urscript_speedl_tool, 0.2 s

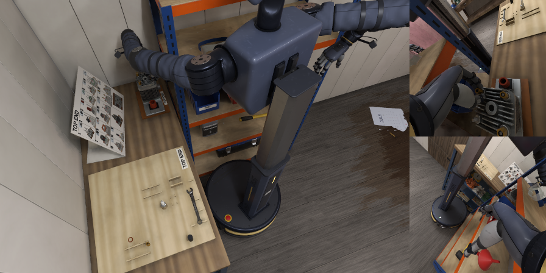R 570 894 965, 0 100 0, -88 0 -47, 96, tips 15 -12 123, 21 106 124, 4 106 125, -13 107 122, -28 104 102. L -313 945 996, 0 100 -1, -81 0 59, 14, tips 16 -31 124, 23 -57 124, 5 -62 126, -10 -43 56, -22 -42 51. Base. Camera 1135, -3 83 55, 100 4 0

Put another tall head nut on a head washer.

speedl(in_tool([0.000, 0.000, 0.000, 0.00, 0.00, 0.00]), a=5) # right
rq_move(0) # right
set_thumb([0.000, 0.000, 0.000]) # right
set_index([0.000, 0.000, 0.000]) # right
set_middle([0.000, 0.000, 0.000]) # right
set_ring([0.000, 0.000, 0.000]) # right
set_little([0.000, 0.000, 0.000]) # right
speedl(in_tool([-0.002, 0.002, 0.001, 0.00, 0.01, -2.00]), a=5) # left
rq_move(176) # left
set_thumb([-0.005, 0.011, 0.000]) # left
set_index([0.001, -0.029, 0.006]) # left
set_middle([0.005, -0.007, 0.002]) # left
set_ring([0.000, 0.002, 0.017]) # left
set_little([0.000, 0.001, 0.016]) # left
set_base([0.000, 0.000, 0.00])
